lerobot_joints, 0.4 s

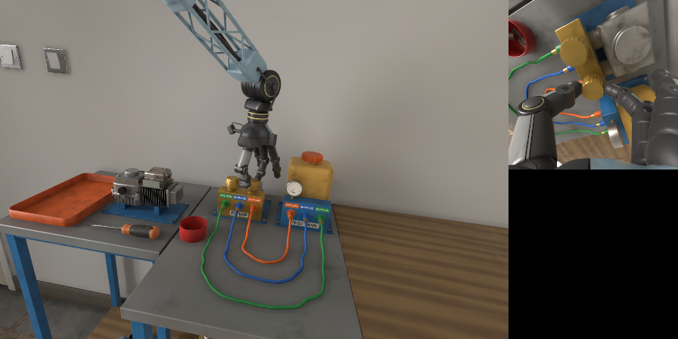R joints 27 61 7 66 -8 54 -11, 845 -327 139, 0 1 -100, 99 -12 0, 32, tips 0 -29 175, 30 99 175, 0 26 177, -30 99 175. Torso joints 628. Camera 166 -672 457, 84 42 -35, 48 -88 8
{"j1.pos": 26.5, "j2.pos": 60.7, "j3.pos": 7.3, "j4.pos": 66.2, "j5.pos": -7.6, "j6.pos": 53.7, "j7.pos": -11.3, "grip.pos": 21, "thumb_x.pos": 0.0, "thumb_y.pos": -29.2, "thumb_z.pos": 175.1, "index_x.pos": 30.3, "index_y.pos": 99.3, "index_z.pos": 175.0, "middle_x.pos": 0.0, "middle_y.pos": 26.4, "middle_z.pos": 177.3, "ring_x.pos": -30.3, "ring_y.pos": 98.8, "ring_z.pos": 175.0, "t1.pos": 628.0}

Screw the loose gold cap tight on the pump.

{"j1.pos": 26.9, "j2.pos": 60.5, "j3.pos": 7.8, "j4.pos": 66.1, "j5.pos": -8.4, "j6.pos": 54.2, "j7.pos": -14.0, "grip.pos": 14, "thumb_x.pos": 0.0, "thumb_y.pos": -30.2, "thumb_z.pos": 175.2, "index_x.pos": 30.3, "index_y.pos": 99.1, "index_z.pos": 175.1, "middle_x.pos": 0.0, "middle_y.pos": 26.6, "middle_z.pos": 177.5, "ring_x.pos": -30.3, "ring_y.pos": 98.4, "ring_z.pos": 175.2, "t1.pos": 628.1}
